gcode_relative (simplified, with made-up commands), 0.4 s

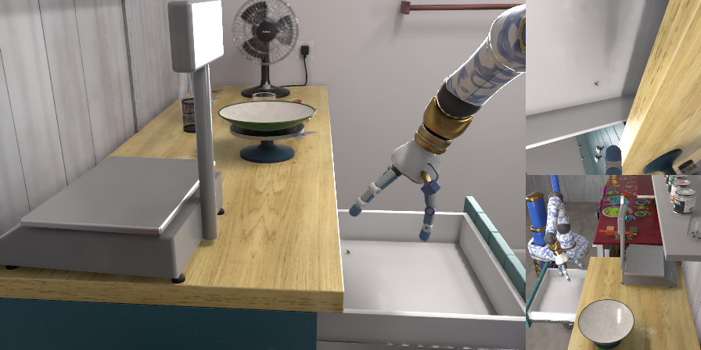R 362 -427 36, 43 -3 -90, 90 -8 43, 142, tips 0 -83 147, 71 41 146, -71 41 146. Camera 205 489 438, 39 -86 -34, -91 -41 -2

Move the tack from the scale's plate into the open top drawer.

G91 G1 X-9.2 Y3.7 Z5.2 A-5.2 B3.8 C15.4 S142.1
M100 (thumb) 0.0 0.9 -0.1
